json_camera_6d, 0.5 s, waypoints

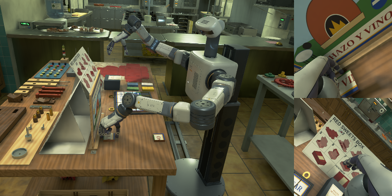R -190 -295 1505, -6 90 43, -97 5 -24, 96, tips 15 -12 123, 21 106 124, 4 106 125, -13 107 122, -28 104 102. L -184 182 1110, -6 90 43, 99 0 14, 40, tips 15 -9 125, 15 -84 126, 7 -43 74, -10 -40 66, -21 -39 59. Base. Camera 667, 6 -90 -43
{"right": {"position": [-0.190, -0.295, 1.505], "rotation": [0.233, 0.428, -0.873, -0.971, 0.049, -0.236], "gripper": 0.096, "thumb": [0.015, -0.012, 0.123], "index": [0.021, 0.106, 0.124], "middle": [0.004, 0.106, 0.125], "ring": [-0.013, 0.107, 0.122], "little": [-0.028, 0.104, 0.102]}, "left": {"position": [-0.184, 0.182, 1.110], "rotation": [-0.123, -0.432, 0.894, 0.991, 0.001, 0.137], "gripper": 0.040, "thumb": [0.015, -0.009, 0.125], "index": [0.015, -0.084, 0.126], "middle": [0.007, -0.043, 0.074], "ring": [-0.010, -0.040, 0.066], "little": [-0.021, -0.039, 0.059]}, "base": [0.000, 0.000, 0.000]}

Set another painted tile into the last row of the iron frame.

{"right": {"position": [-0.190, -0.295, 1.505], "rotation": [0.233, 0.428, -0.873, -0.971, 0.049, -0.235], "gripper": 0.096, "thumb": [0.015, -0.012, 0.123], "index": [0.021, 0.106, 0.124], "middle": [0.004, 0.106, 0.125], "ring": [-0.013, 0.107, 0.122], "little": [-0.028, 0.104, 0.102]}, "left": {"position": [-0.185, 0.181, 1.110], "rotation": [-0.123, -0.431, 0.894, 0.991, 0.001, 0.137], "gripper": 0.034, "thumb": [0.015, -0.013, 0.125], "index": [0.015, -0.079, 0.126], "middle": [0.007, -0.044, 0.073], "ring": [-0.010, -0.040, 0.066], "little": [-0.021, -0.039, 0.059]}, "base": [0.000, 0.000, 0.000]}
